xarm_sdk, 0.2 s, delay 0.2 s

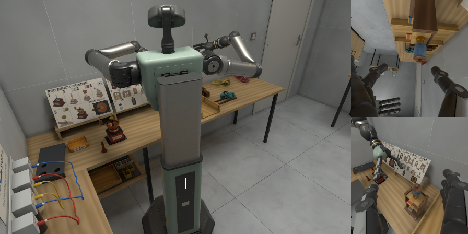R 522 -342 568, 51 79 -34, 85 -52 6, 126, tips 0 -75 145, 23 74 147, 0 74 147, -23 74 147. L 556 -119 440, 16 -70 -70, 97 24 -2, 89, tips 0 54 145, 23 -102 129, 0 -52 147, -23 -100 131. Base. Camera -975 297 997, 81 -26 -52, -32 -95 -3
right.set_servo_cartesian([521.9, -341.8, 567.6, 170.4, -69.6, 67.6])
right.set_gripper_position(850)
right.move_thumb(0.0, -75.3, 145.1)
right.move_index(23.0, 73.7, 146.7)
right.move_middle(0.0, 73.7, 146.7)
right.move_ring(-23.0, 73.7, 146.7)
left.set_servo_cartesian([556.4, -118.7, 439.9, -178.3, 45.7, 105.4])
left.set_gripper_position(601)
left.move_thumb(0.0, 54.5, 145.0)
left.move_index(23.0, -102.2, 129.2)
left.move_middle(0.0, -52.3, 146.7)
left.move_ring(-23.0, -100.0, 131.5)
base.move(0.0, 0.0, 0.0)

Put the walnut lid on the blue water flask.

finish()
